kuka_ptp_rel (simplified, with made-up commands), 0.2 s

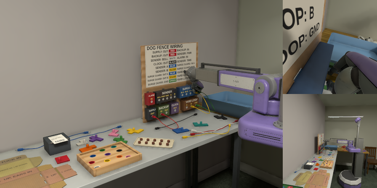R joints 27 89 219 -37 -66 102, 730 -446 170, 41 -13 -90, -37 -93 -4, 0, tips 9 46 119, 17 70 123, 7 33 70, -8 29 65, -17 31 57. Torso joints 686. Base. Camera -270 1321 626, 64 -73 -22, -76 -65 -3

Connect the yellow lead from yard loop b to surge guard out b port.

PTP_REL {A1 0.02, A2 0.04, A3 -1.3, A4 0.02, A5 -0.02, A6 -0.04}
SET_thumb({thumb_x 0.1, thumb_y -1.3, thumb_z 0.1})
SET_index({index_x -1.0, index_y 1.1, index_z 0.1})
SET_ring({ring_x -0.3, ring_y -0.1, ring_z -0.9})
